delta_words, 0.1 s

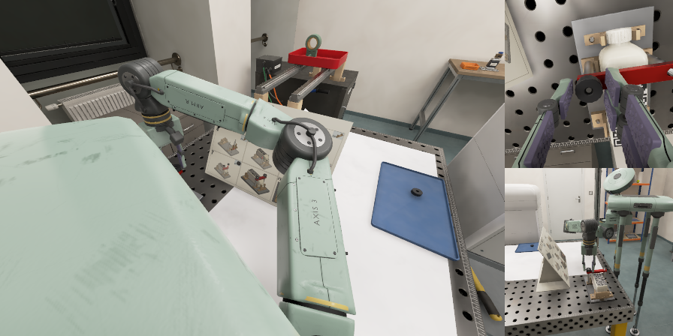R -232 367 425, 0 100 0, -66 0 -75, 36. Base. Head 52 41. Camera 492, 0 66 75, 100 0 0

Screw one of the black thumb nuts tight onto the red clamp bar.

R ccw 11 B500500500
